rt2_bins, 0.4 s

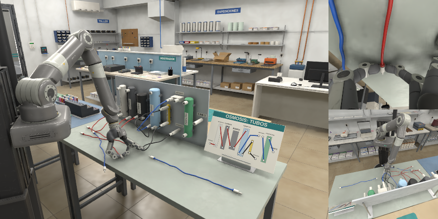R 399 148 5, 11 -31 -95, 98 20 5, 10, tips 0 -20 157, 30 124 157, 0 14 160, -30 124 157. Base. Camera 224 -1013 670, 34 89 -31, 93 -36 -1

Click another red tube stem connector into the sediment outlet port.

0 128 128 128 128 128 128 255 128 138 123 128 122 133 128 113 118 128 120 135 128 128 128
